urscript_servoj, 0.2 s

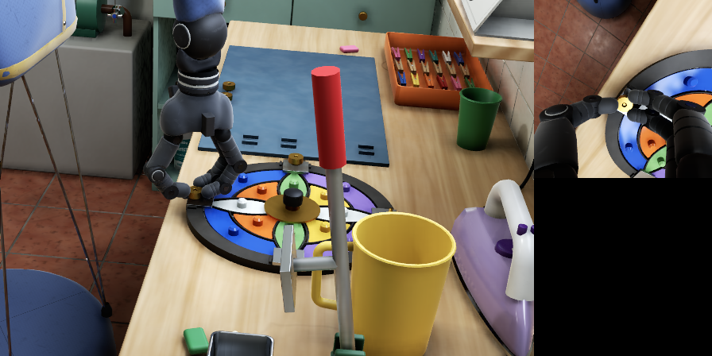R joints 119 65 -126 126 -76 4 110, 577 -416 865, -1 0 -100, 79 61 0, 12, tips 0 -18 158, 15 16 159, -15 17 159. Torso joints 613. Base. Camera 869 -1579 1522, -14 88 -46, 98 19 7
servoj([2.0823, 1.1373, -2.1998, 2.2009, -1.3248, 0.0774, 1.9189])
rq_move(234)
set_thumb([0.000, -0.018, 0.158])
set_index([0.015, 0.016, 0.159])
set_middle([-0.015, 0.017, 0.159])
set_torso([0.613])
set_base([0.000, 0.000, 0.0000])

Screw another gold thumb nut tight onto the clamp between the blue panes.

servoj([2.0761, 1.1357, -2.1944, 2.1970, -1.3265, 0.0770, 2.3458])
rq_move(255)
set_thumb([0.000, -0.010, 0.154])
set_index([0.015, 0.009, 0.156])
set_middle([-0.015, 0.010, 0.156])
set_base([0.000, 0.000, -0.0001])
